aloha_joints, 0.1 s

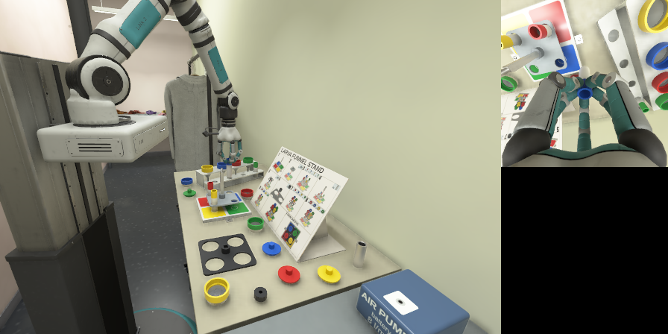R joints -46 33 117 0 29 8, 382 335 171, 0 0 -100, 78 62 0, 19, tips 0 -16 146, 16 -6 145, 11 15 145, -11 15 146, -16 -6 145. Torso joints 865. Base. Camera 406 -648 473, 7 94 -32, 100 -7 2
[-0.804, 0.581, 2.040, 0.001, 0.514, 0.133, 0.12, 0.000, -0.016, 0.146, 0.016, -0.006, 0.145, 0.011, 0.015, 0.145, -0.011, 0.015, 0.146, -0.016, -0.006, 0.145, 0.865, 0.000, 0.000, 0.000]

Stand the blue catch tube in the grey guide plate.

[-0.731, 0.559, 2.133, 0.004, 0.443, 0.130, 0.03, 0.000, -0.008, 0.141, 0.004, -0.002, 0.138, 0.003, 0.004, 0.139, -0.003, 0.004, 0.139, -0.003, -0.002, 0.138, 0.865, 0.000, 0.000, 0.000]
